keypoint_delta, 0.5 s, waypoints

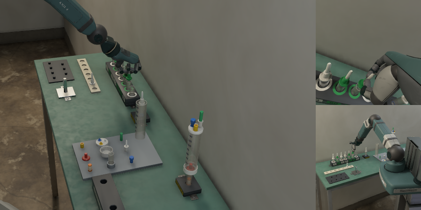R -64 875 1518, 4 98 17, 100 -5 4, 0, tips 18 36 106, 19 54 107, 7 45 63. Base. Camera 980, 3 56 83, 100 -6 0

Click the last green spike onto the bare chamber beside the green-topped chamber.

R497518501504500499504500500t501504498i501495497m500500500 B500500500
